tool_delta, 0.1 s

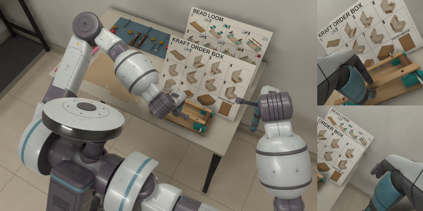R 331 941 547, -1 100 0, 47 0 88, 119, tips 21 -14 152, 30 130 154, 6 130 155. L 37 1160 690, 1 100 2, -37 3 -93, 2, tips 22 -42 153, 24 -72 155, 9 -56 79. Base. Camera 2068, -4 85 53, 100 5 0

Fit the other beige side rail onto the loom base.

R500500500t500500500i500500500 L500500505500500500498t503481494i503517493m500500500 B500500500
